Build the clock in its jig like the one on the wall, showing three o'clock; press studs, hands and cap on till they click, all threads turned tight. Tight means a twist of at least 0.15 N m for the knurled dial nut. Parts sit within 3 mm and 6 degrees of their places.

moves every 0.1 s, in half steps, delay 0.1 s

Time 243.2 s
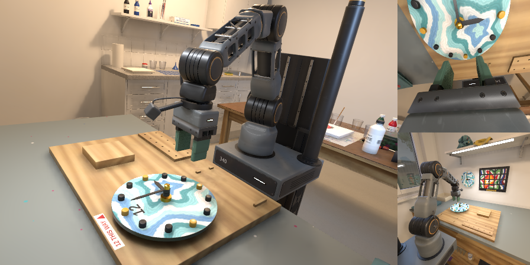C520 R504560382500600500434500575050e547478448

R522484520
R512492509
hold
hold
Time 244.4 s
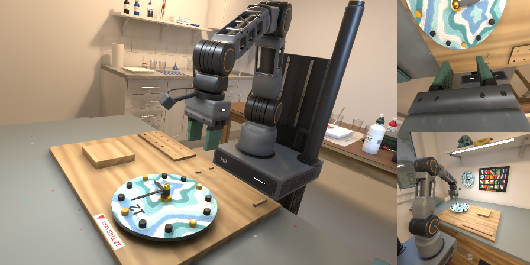C520 R509556386500600500434500575050e551475454

done
